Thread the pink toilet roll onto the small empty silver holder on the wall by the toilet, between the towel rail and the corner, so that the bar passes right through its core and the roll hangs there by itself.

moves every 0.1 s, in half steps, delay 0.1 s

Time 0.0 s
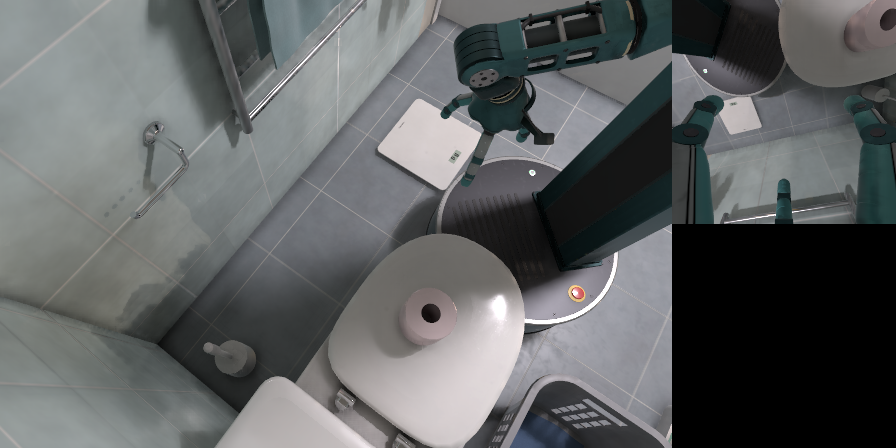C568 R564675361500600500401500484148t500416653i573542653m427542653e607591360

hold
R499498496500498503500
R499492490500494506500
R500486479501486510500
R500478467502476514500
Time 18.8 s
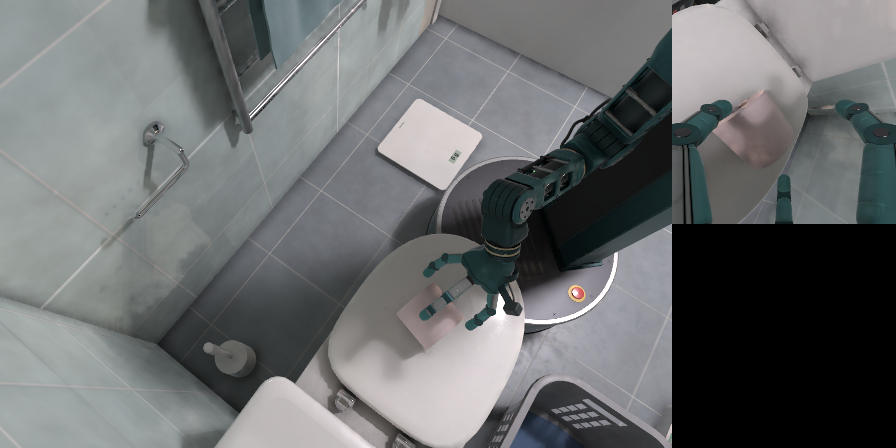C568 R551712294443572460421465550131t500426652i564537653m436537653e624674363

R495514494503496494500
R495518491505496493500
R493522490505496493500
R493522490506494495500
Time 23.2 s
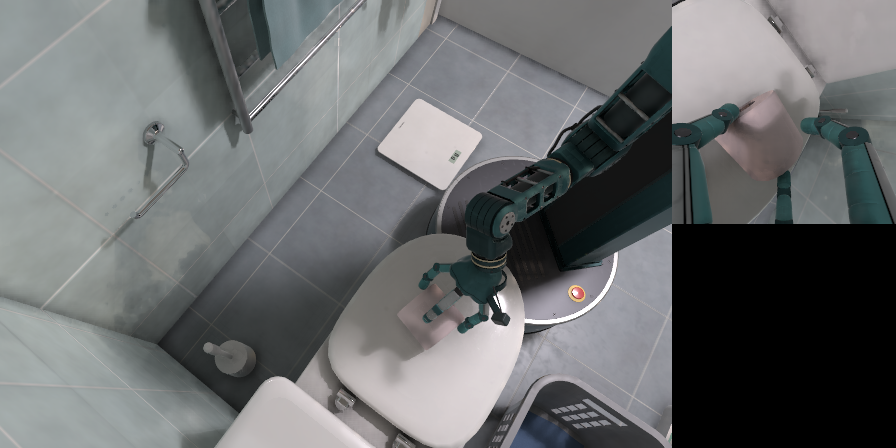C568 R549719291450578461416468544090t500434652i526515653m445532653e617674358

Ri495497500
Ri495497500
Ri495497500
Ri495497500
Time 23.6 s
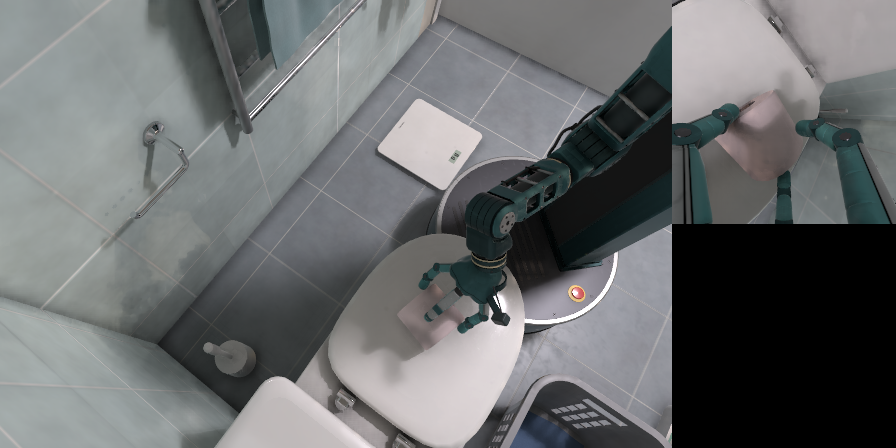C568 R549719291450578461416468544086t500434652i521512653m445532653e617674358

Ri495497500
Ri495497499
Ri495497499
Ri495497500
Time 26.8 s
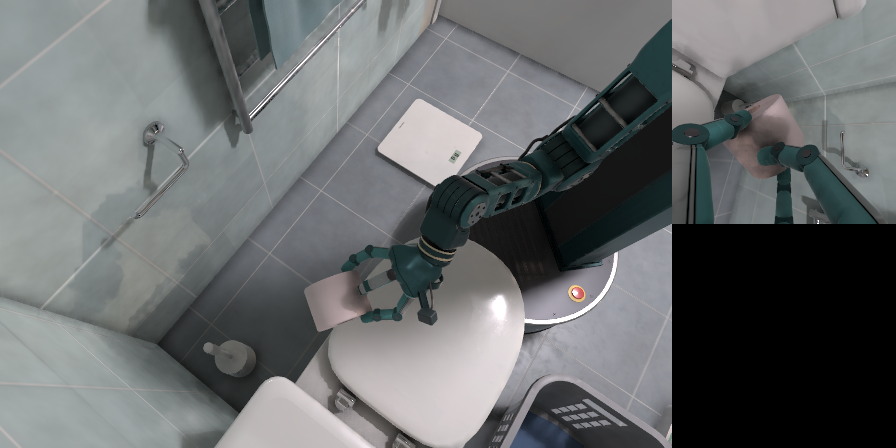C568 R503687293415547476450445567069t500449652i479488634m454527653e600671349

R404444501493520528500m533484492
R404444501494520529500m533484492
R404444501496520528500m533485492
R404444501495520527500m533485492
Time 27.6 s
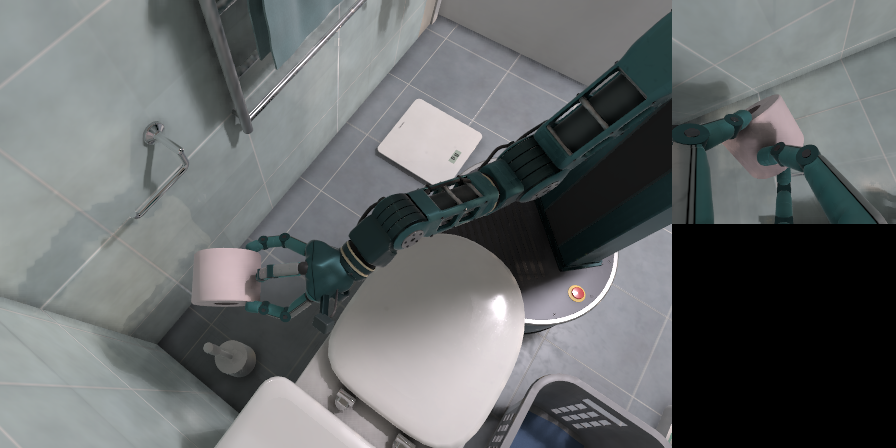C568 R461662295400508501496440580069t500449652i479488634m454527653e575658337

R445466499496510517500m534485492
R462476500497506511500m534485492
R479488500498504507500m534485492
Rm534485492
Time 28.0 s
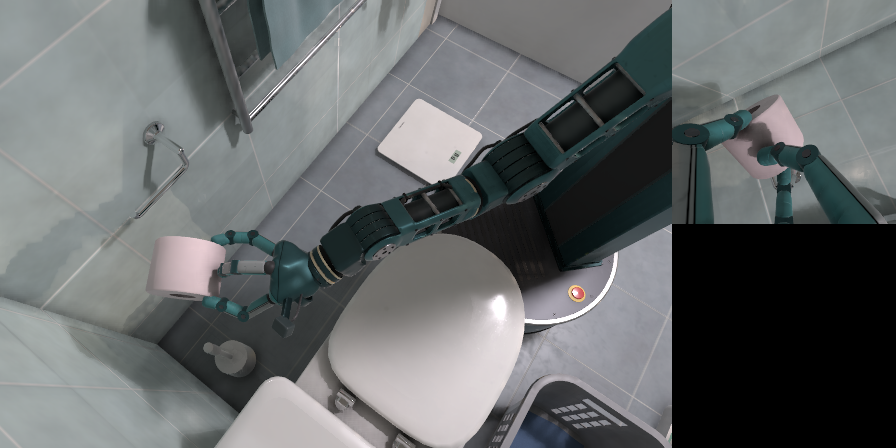C568 R452656295400499507506442581069t500449652i479488634m454527653e570653335

Rm534486492
Rm534486492
Rm534486492
Rm534486492
Rm534486492
R500498500m534486492e499504499
Rm534486492e499510499
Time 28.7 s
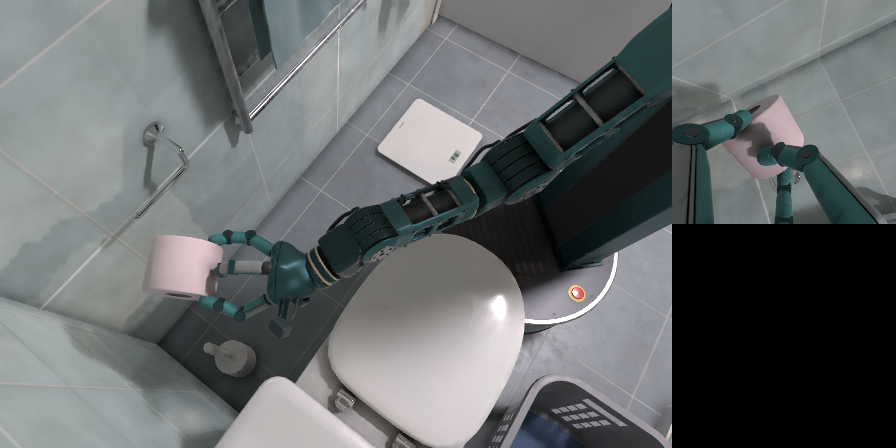C568 R452656295400499507507442581069t500449652i479488634m454527653e569653334

Rm534486492e497512500
Rm534486492e497514500
Rm534487492e496518498
Rm534487492e496520498
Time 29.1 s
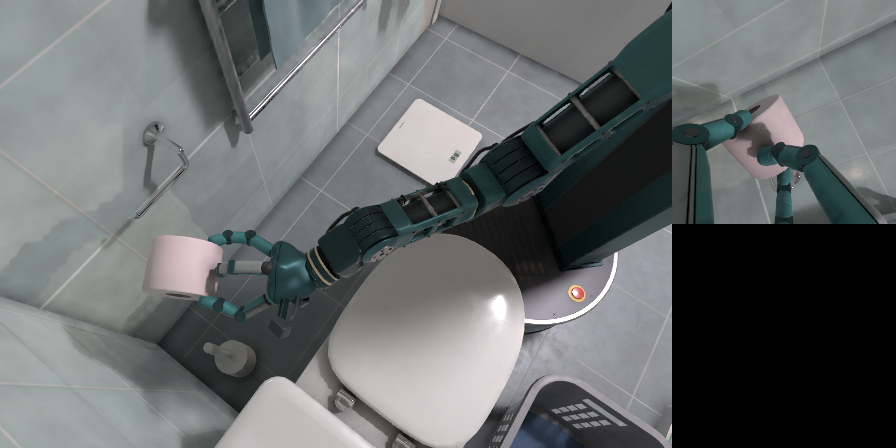C568 R452656295400499507507442581069t500449652i479488634m454527653e569655334

Rm534487492e496522498
Rm535487492e494524497
Rm535487492e494528497
Rm535487492e493528495
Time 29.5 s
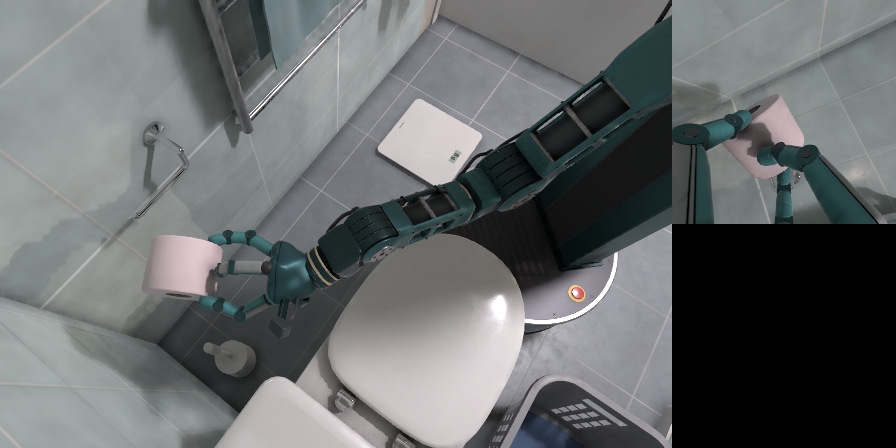C568 R452656295400499507507442581069t500449652i479488634m454527653e568659334

Rm535487492e492528497
R500496500m535487492e490530495
Rm535487492e490530495
Rm535488492e490530495
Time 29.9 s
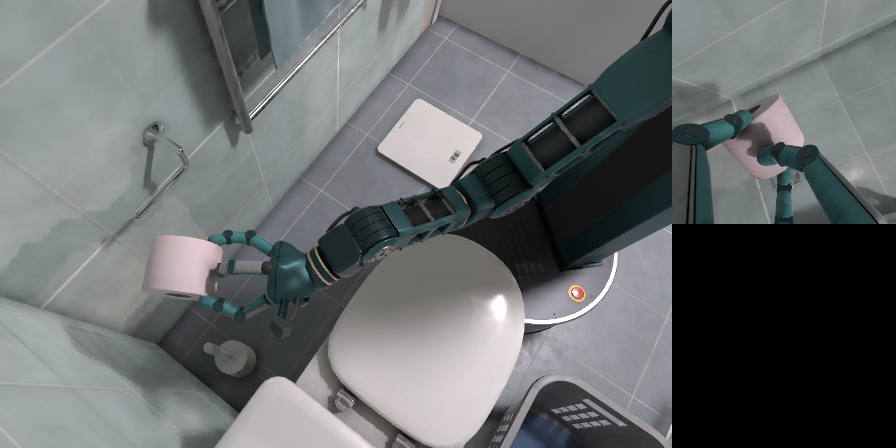C568 R452656295400499507507442581069t500449652i479488634m454527653e567665333

Rm535488492e489528494
Rm535488492e489528494
Rm535488492e489528494
Rm535488492e489528494
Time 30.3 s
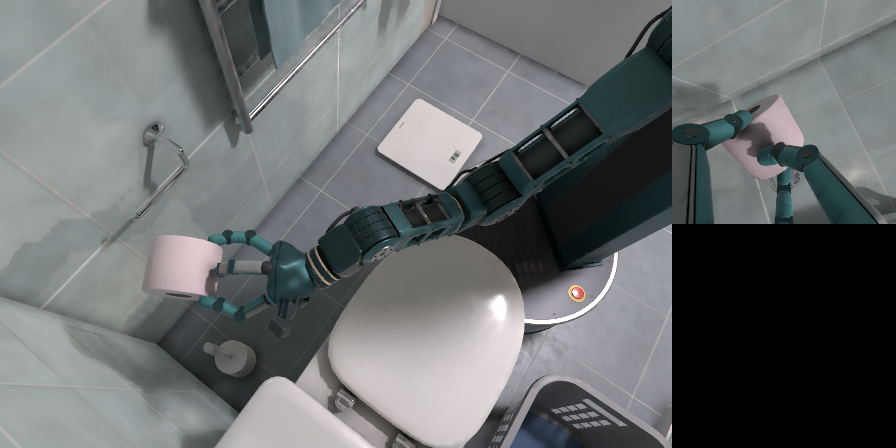C568 R452656295400499507507442581069t500449652i479488634m454527653e565672332

Rm535488492e486526494
Rm535488492e486526494
Rm535488492e486526494
Rm535488492e486524494
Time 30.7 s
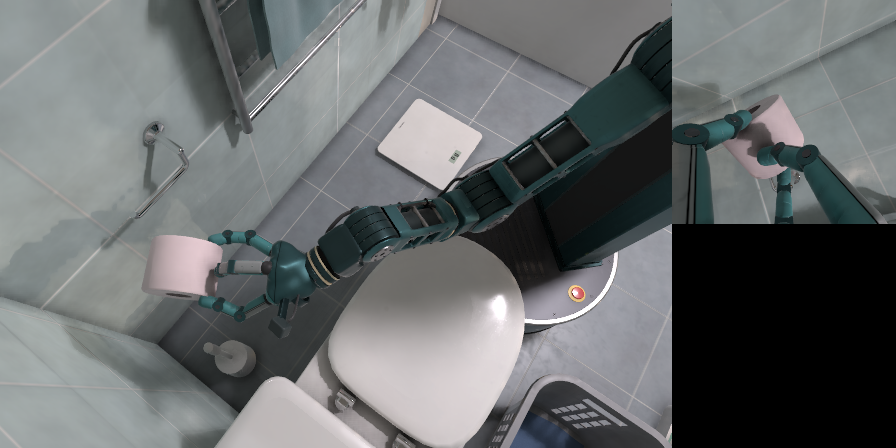C568 R452656295400499507507442581069t500449652i479488634m454527653e562679331

Rm535489492e486522494
Rt499524495m536489492e486522494
Rt499524495m536489492e485522492
Rt499524495m536489492e485522492
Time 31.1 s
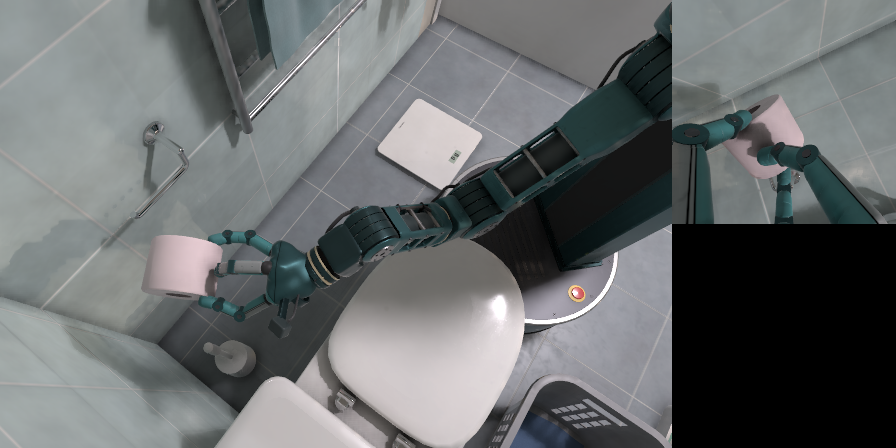C568 R452656295400499507507442581069t500449652i479488634m454527653e560682330

Rt499524495m536489491e485520492
Rt499524495m536489491e486520494
Rt499524495m536489491e486518494
Rt499524495m536489492e486518494
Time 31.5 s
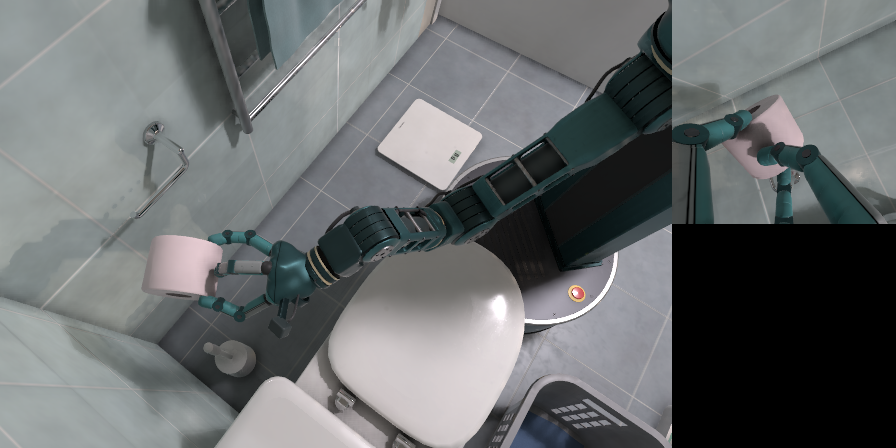C568 R452656295400499507507442581069t500449652i479488634m454527653e557687328

Rt499524495m536489492e486518494
R500500500t499524495m536489491e486518494
Rt499524495m536489491e486516494
Rt499524495m536489491e486516494
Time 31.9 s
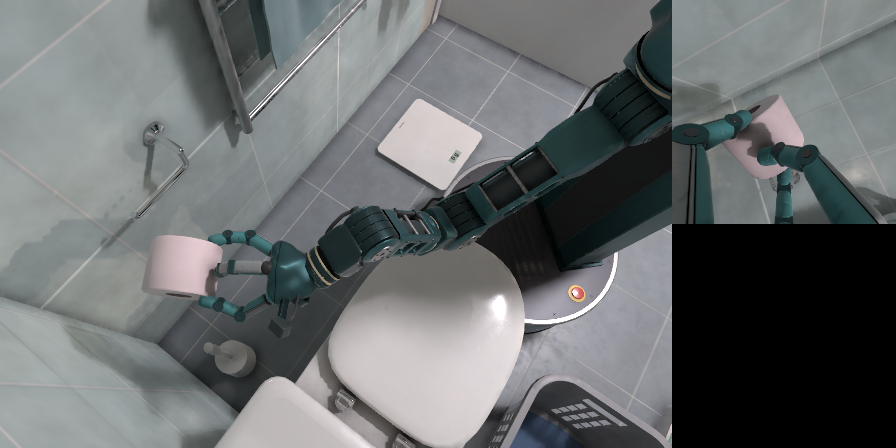C568 R452656295400499507507442581069t500449652i479488634m454527653e554691327

Rt499524495m536490491e486516494
Rt499524495m536490491e489514494
R500500500t499524495m536490491e490510495
Rt499524495m536490491e492508497
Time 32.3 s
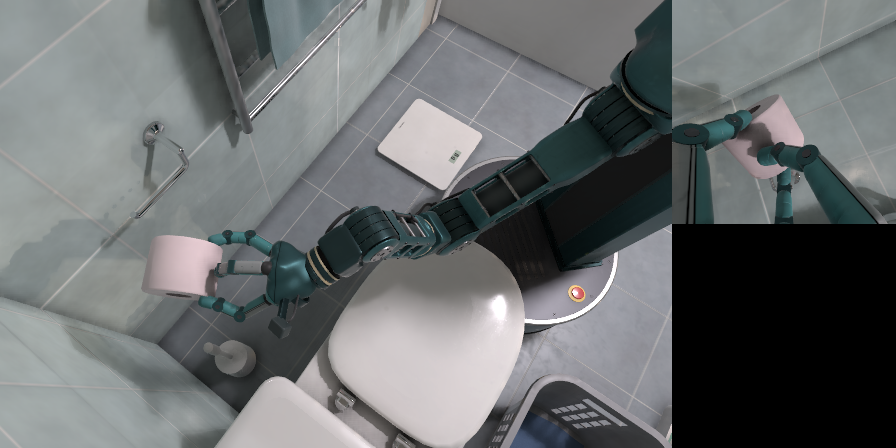C568 R451656295400499507507442581069t500449652i479488634m454527653e551694325

Rt499524495m536490491e494508497
Rt499524495m537490491e494506497
Rt499524495m537490491
R501502501t499524495m537490491e496504498
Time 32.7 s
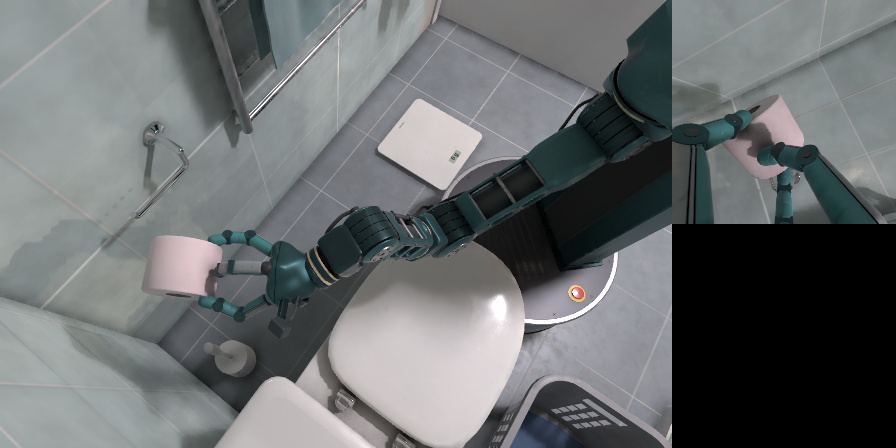C568 R451656294400499507507442581069t500449652i479488634m454527653e550695325

Rt499524495m537490491
Rt499524495m537490491
Rt499523495m537490491
R500500500t499523495m537490491
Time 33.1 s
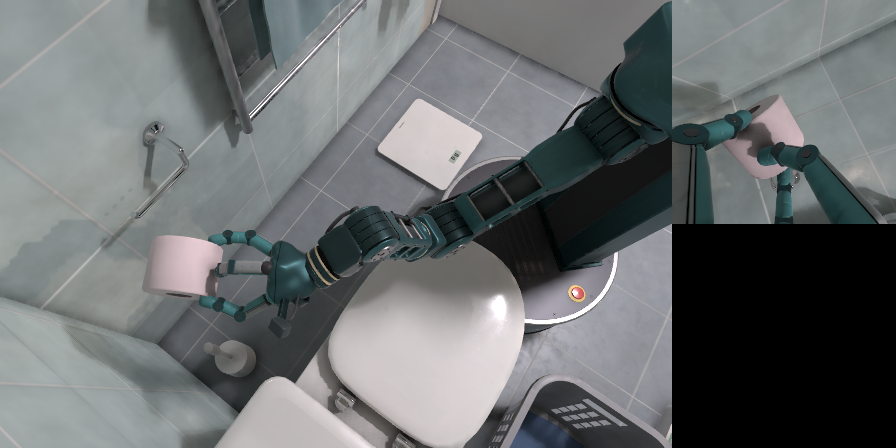C568 R452656295400499507507442581069t500449652i479488634m454527653e550696325

Rt499523496m537490491
Rt499523496m537490491
Rt499523496m537490491
R496502501t499523496m537490491
R487510504t499523496m537490491
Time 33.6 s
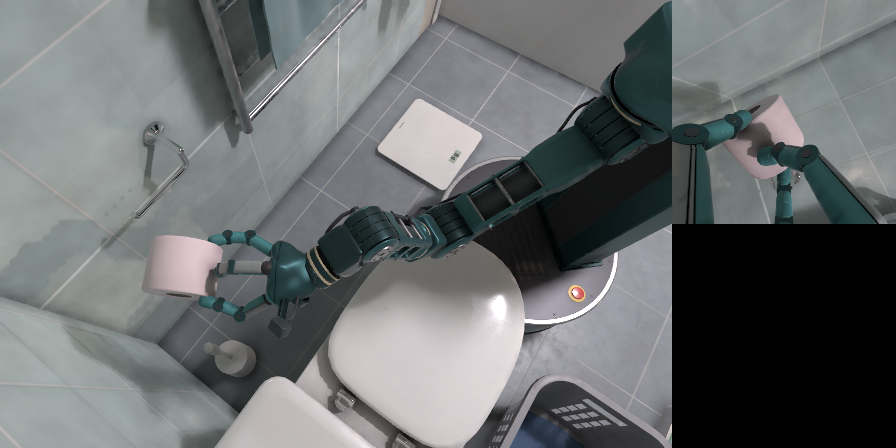C568 R451656295400499507507442581069t500449652i479488634m454527653e550696325

R474520510498502504500t499523496m537490491
R454536518497502506500t499523496m538490491
R435552521497502508500t499523496m538490491
R425560525497504508500t499523496m538490491
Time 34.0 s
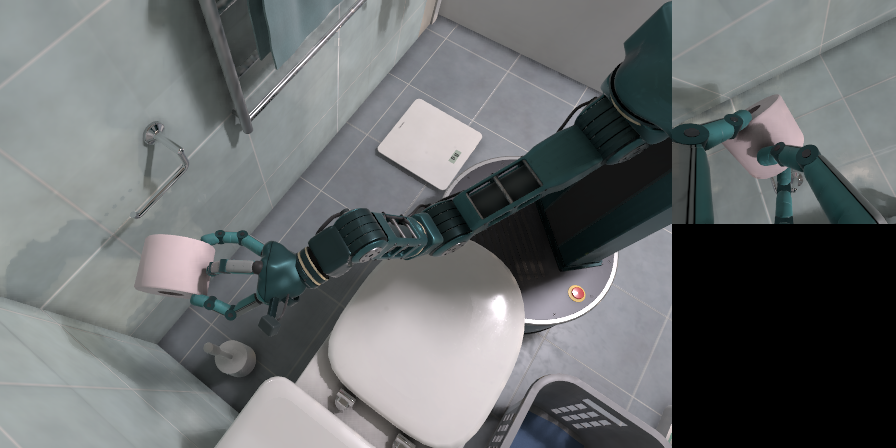C568 R446660296400497508509443582069t500449652i479488634m454527653e549697327

R424562526497504508500t499523496m538490491
R422560525495502510500t499523496m538490491
R424560526495502510500t499523496m538490491
R431550528497504508500t499523496m538490491
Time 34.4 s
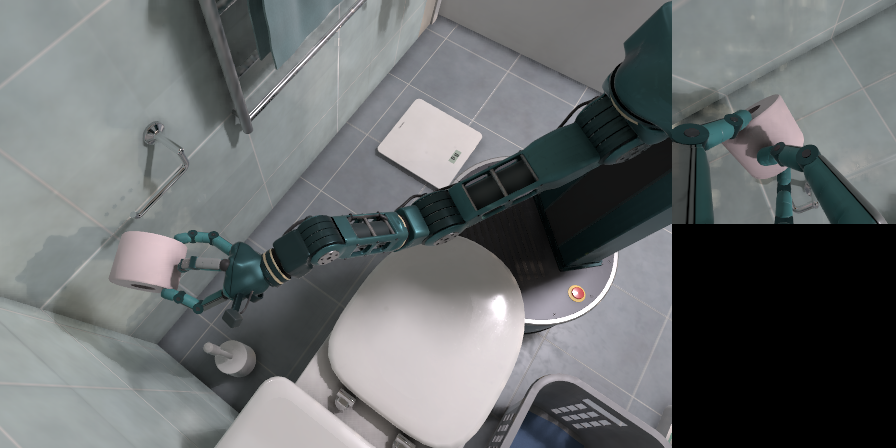C568 R430673302401491511514446583069t500449652i479488634m454526653e546695332

R442538531497504506500t499523496m538490491
R457520533500506503500t499523496m538491491
R472510534500508500500t499523496m538491491
R486502529500508500500t499523496m538491491
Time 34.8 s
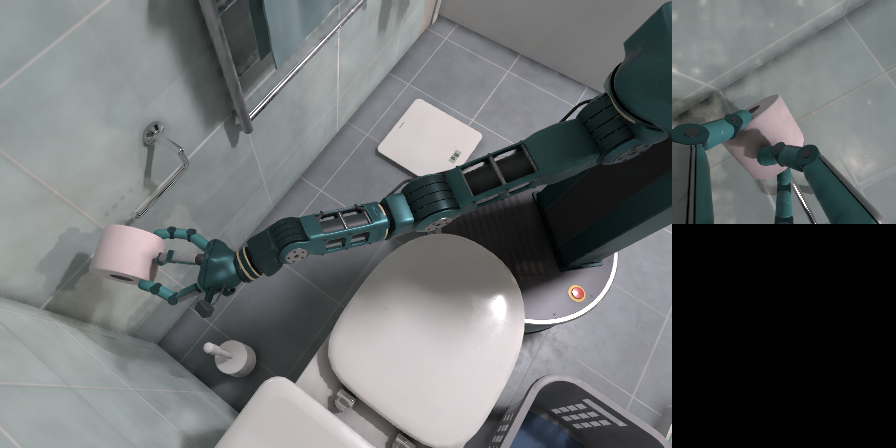C568 R418681308402488515519448583069t500449652i479488634m454526653e541683334

R493500525499510499500t499523496m538491491
R497500524499512499500t499523496m538491491
R500496521500514500500t499523496m538491491
R505498523500518500500t499523496m539491491
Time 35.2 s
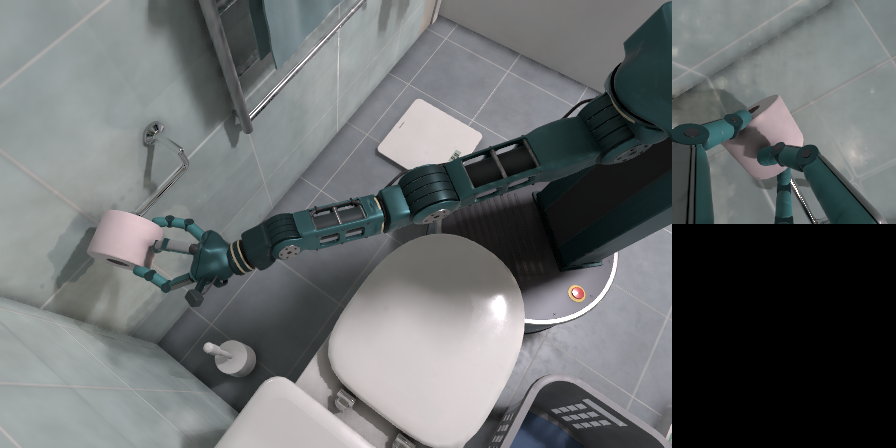C568 R416682314403488522525448582069t500449652i479488634m454526653e539677335

R506498524499520499500t499523496m539491491
R507498526499520499500t499523496m539491491
R509496527500520500500t499523496m539491491
R511496527501520499500t499523496m539491491
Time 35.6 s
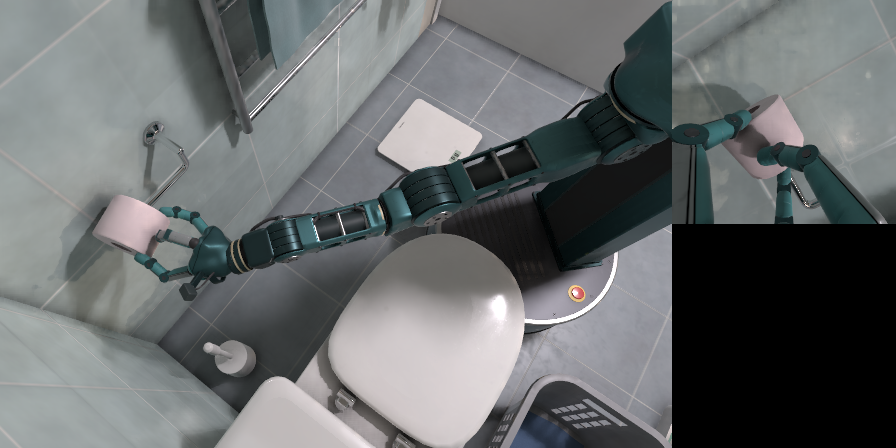C568 R417681320407489536536448578069t500449652i479488634m454526653e540677333

R511498527500520497500t499523496m539491491
R513498526499520499500t499523496m539491491
R514498528499520499500t499523496m539491491
R516498526499520499500t499523496m539491491
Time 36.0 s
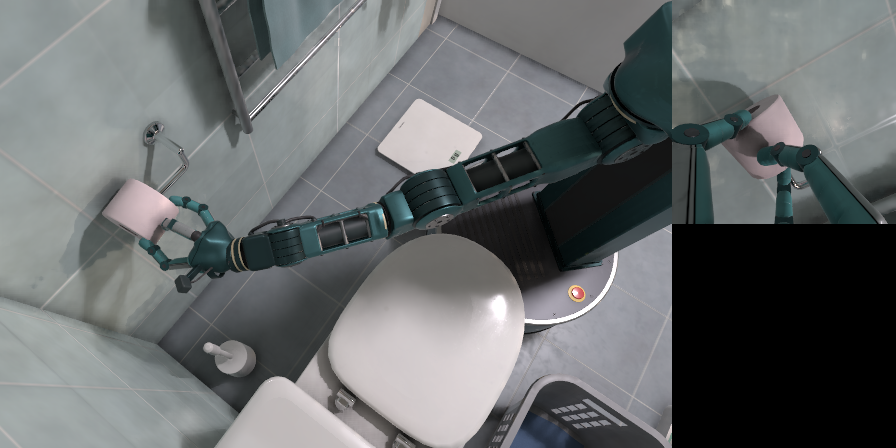C568 R419681325412490547545448572069t500449652i479488634m454526653e540677332

R516498526499518499500t499523496m539491491
R516498523499514499500t499523496m539491490
R515506522499508499500t499523496m539491490
R512512519499504499500t499523496m539491490
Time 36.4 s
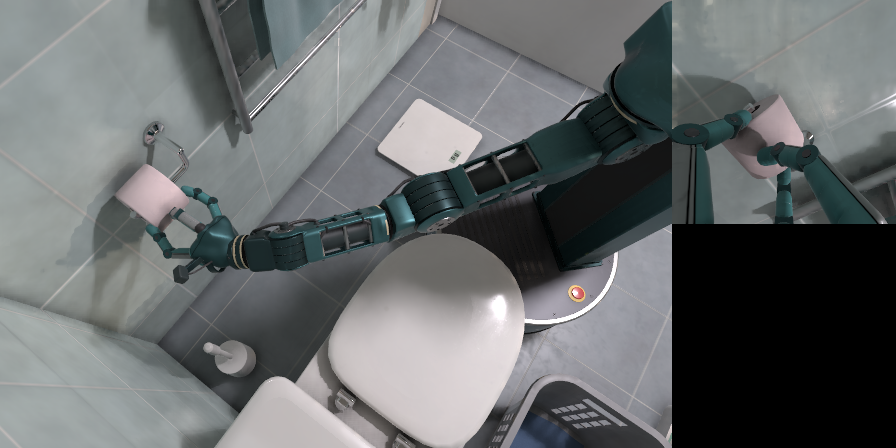C568 R422681331419492558553448567069t500449652i479488634m454526653e541679332

R511514517499502499500t499523496m538492491
R509514513499500499500t499523496m538492491
R507514510499500499500t499523496m538492491
R503510506t499523496m538492491
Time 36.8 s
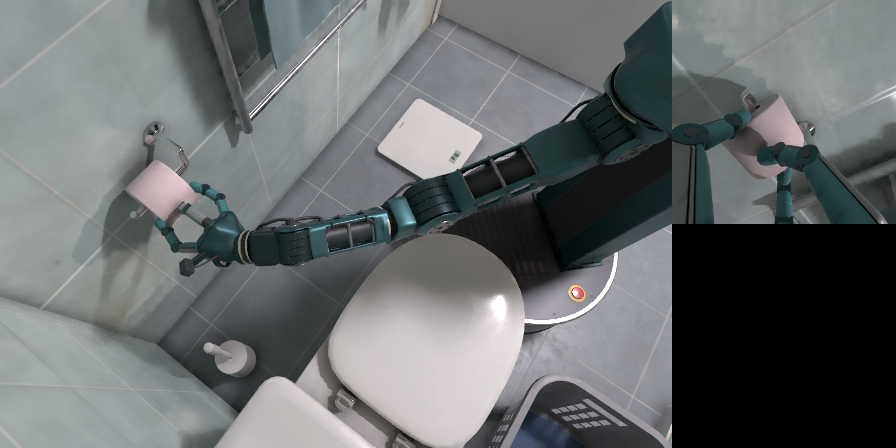C568 R425684334420494559553448567069t500448652i479488634m454526652e542687333

R501504501t499523496m538492491
R501502501t499523496m538492491
Rt499523496m538492491
Rt499523496m538492491
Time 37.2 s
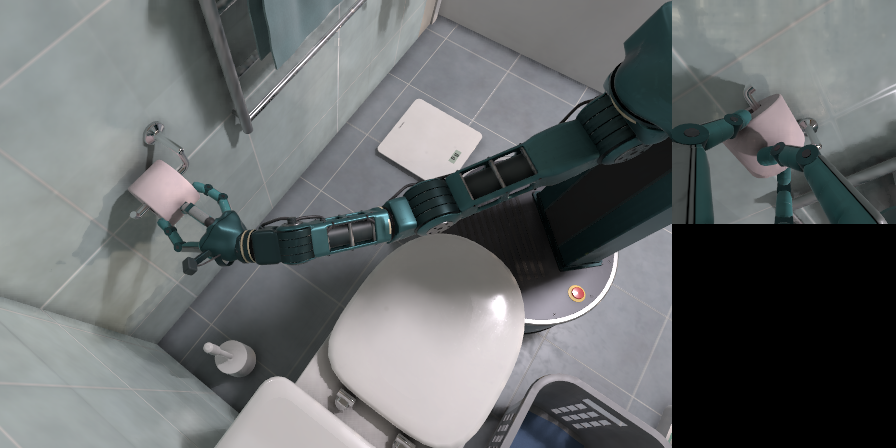C568 R425685335420495559553448567069t500448652i479488634m454526652e543688334

Rt499523496m538492491
Rt499515498m525491496
Rt500504500m506499500
Rt500499500i501500500m499500500
Rt500499500i502501500m499501500
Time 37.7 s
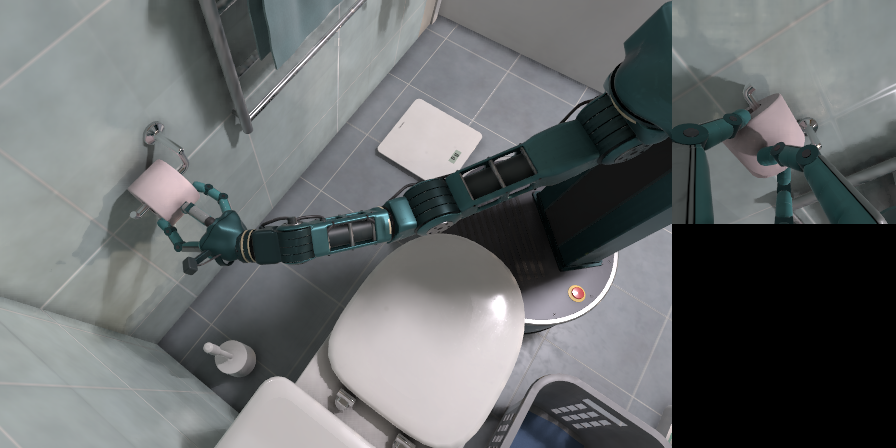C568 R425685335420495559553448567071t500447652i479488634m453527653e543688334

Rt500499500i503502501m499500500
Rt500499500i503502501
Rt500495500i514508508m497502500
Rt500488500i527516514m491505500
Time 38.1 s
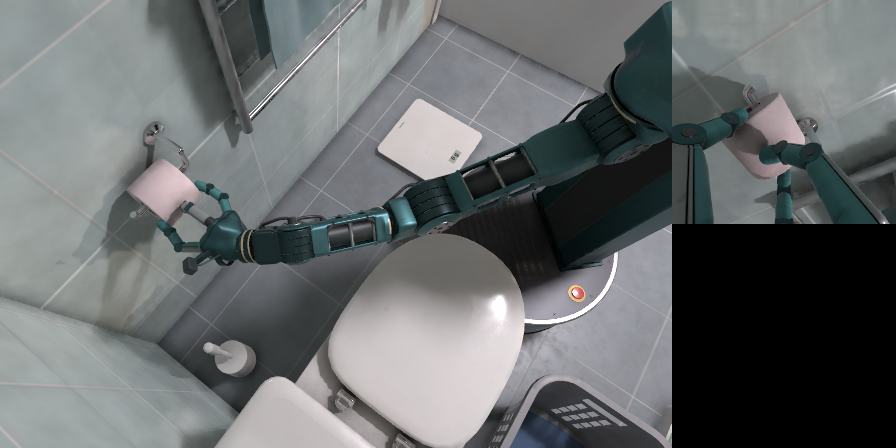C568 R425685335420495559553448567073t500443652i483490635m449529653e543688334

Rt500480499i538522515m485509499
Rt500482499i545526512m483510499
Rt500484500i543525507m485509499
Rt500490500i540523503
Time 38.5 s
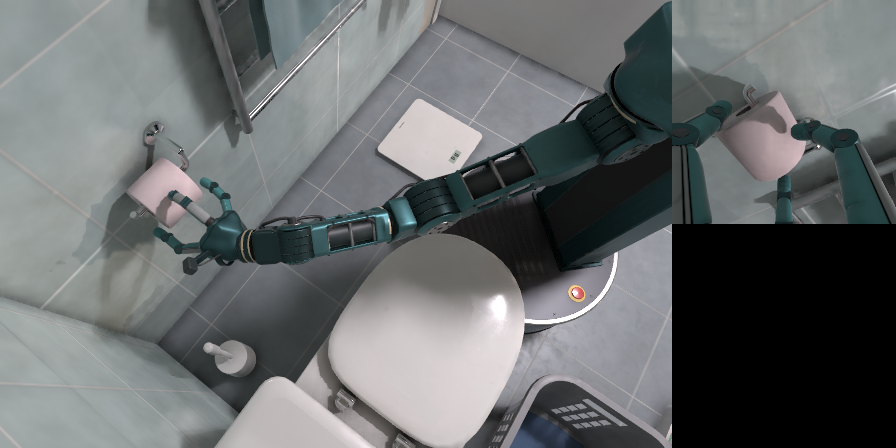C568 R425685335420495559553448567102t500424652i523513651m434538652e543688334

Rt500497501i531518501
Ri521512500m501500501
Rt500504500m503498501
Rt500504500i505503499m504498501
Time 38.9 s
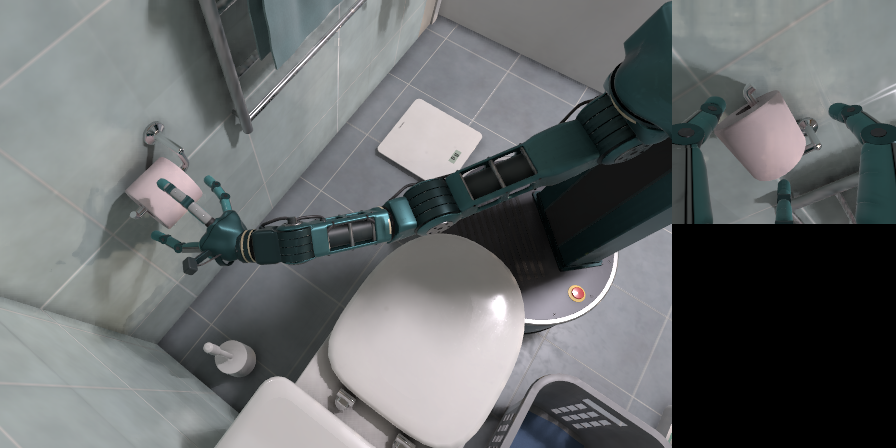C568 R425685335420495559553448567139t500419653i560535653m428541652e543688334

Rt500504500m504498500
Rt500504500m504498500
Rt500504500m504498500
Rt500505500m504498500
Rm504498500
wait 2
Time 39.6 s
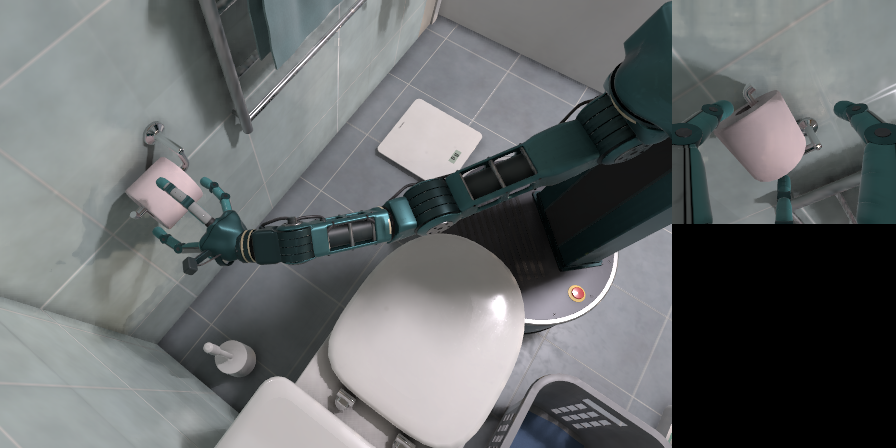C568 R425685335420495559553448567128t500428653i562536652m437537653e543688334

hold
R501500499
R506500495
R516500488
R529500482
R544498474
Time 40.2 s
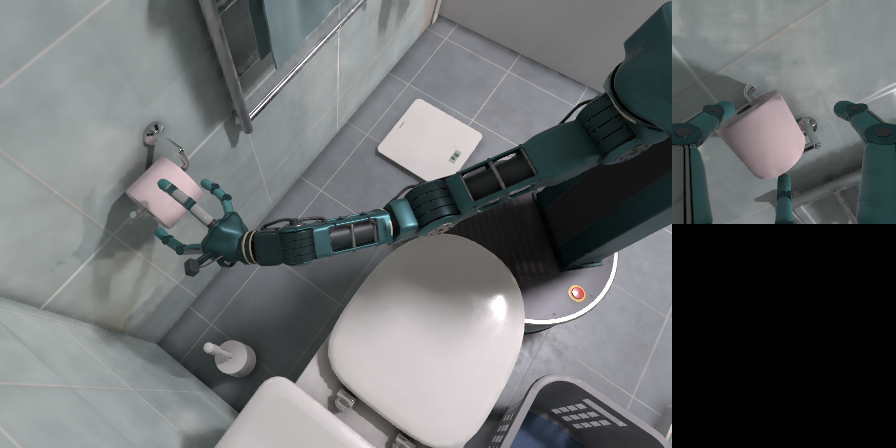C568 R427685334420495559553448567127t500428653i562536652m437536653e545693333

R558492469
R568488468
R571484468
R564484472
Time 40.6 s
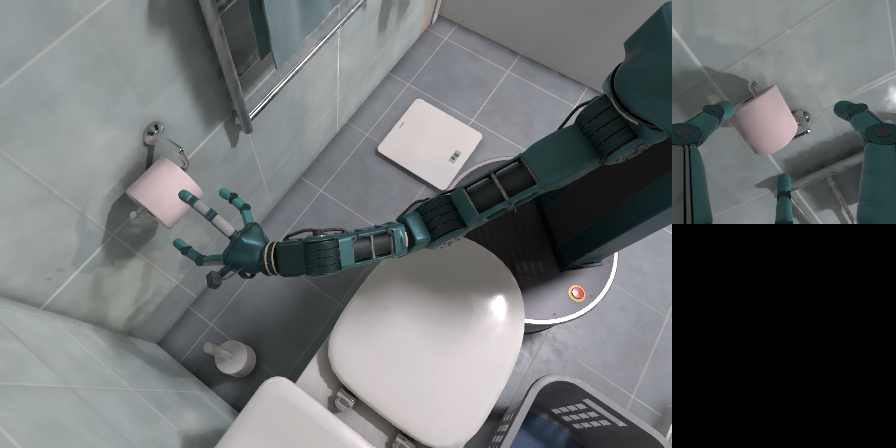C568 R438684328419495559552448567127t500428653i562536652m437536653e550701330

R548488481500502500500
R530492489
hold
hold
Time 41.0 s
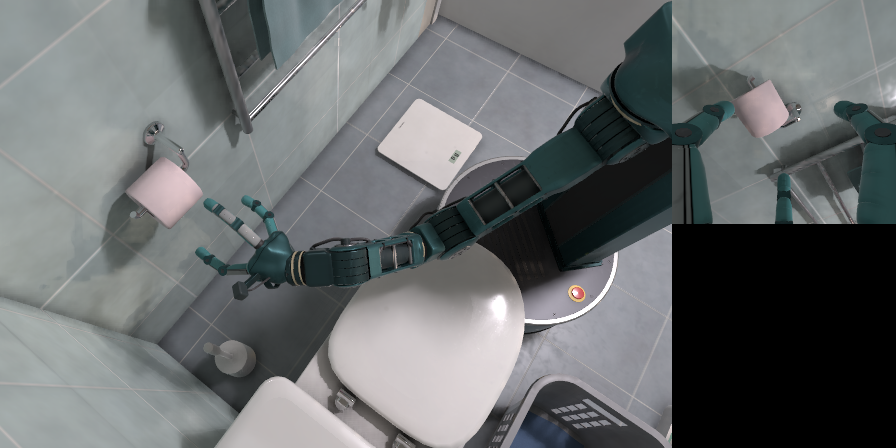C568 R448682324419495559552448567127t500428653i562536652m437536653e555707327

hold
hold
hold
hold
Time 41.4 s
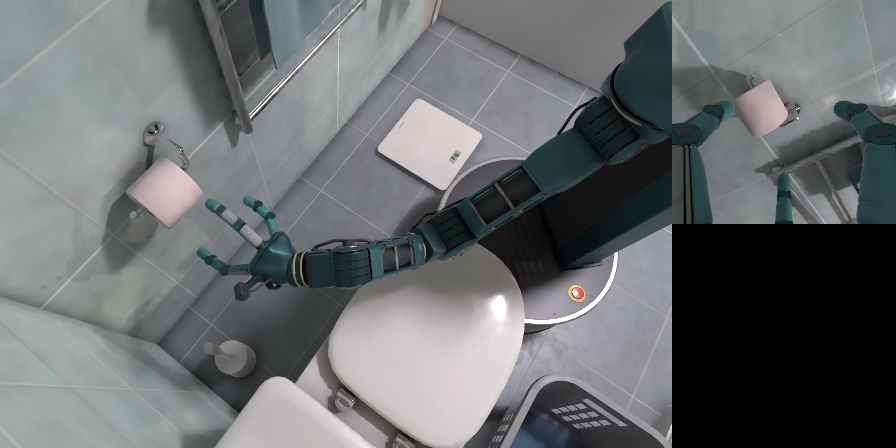C568 R448682323420495559553448567127t500428653i562536652m437536653e555707327

hold
hold
hold
hold
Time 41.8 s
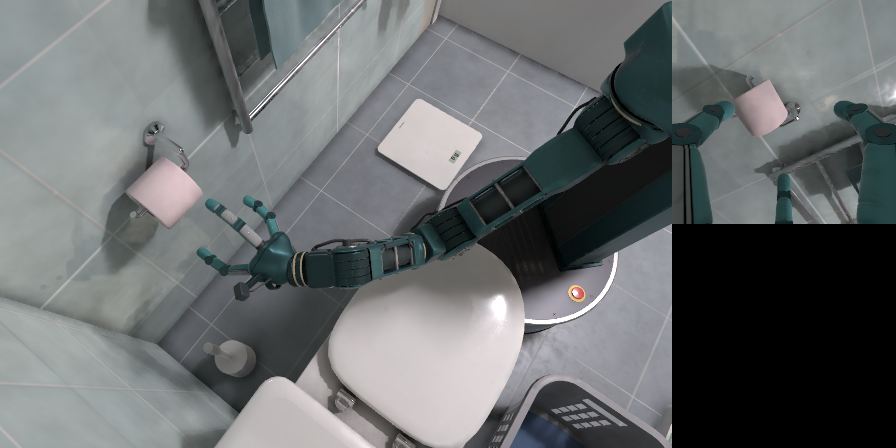C568 R448681323420495559553448567127t500428653i562536652m437536653e555707327

done
